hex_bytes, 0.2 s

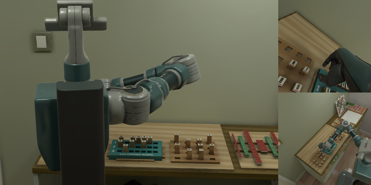R -132 733 1785, 1 100 0, 11 0 99, 12, tips 15 28 124, 15 66 126, 7 43 72, -10 40 64, -21 39 58. Base. Camera 830, 0 31 95, 100 0 0

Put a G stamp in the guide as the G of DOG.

AEA7A87F47F4817882E108008008008008008008008008008017FD810800800800800800800
